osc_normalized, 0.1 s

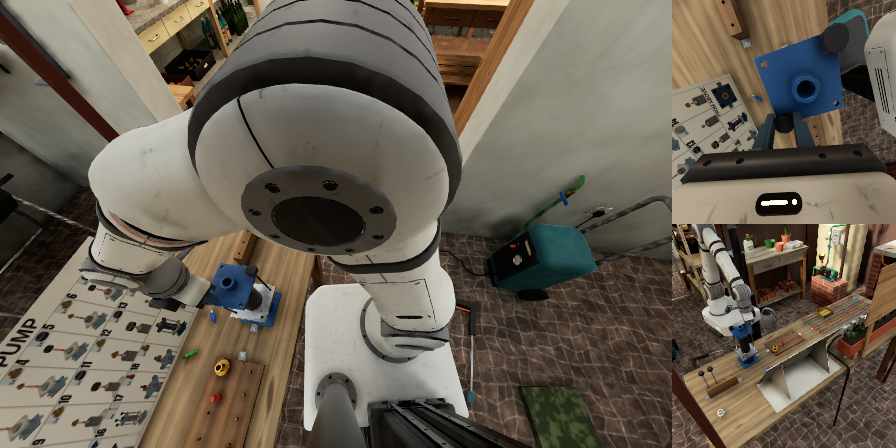R 131 433 270, 0 -1 -100, -41 -91 0, 25. Base. Camera -8 144 788, 52 -3 -85, -5 -100 0

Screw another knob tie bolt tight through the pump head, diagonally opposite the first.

[-0.001, 0.002, 0.003, -0.004, -0.003, -0.331, 1.00, 0.000, 0.000, 0.000]
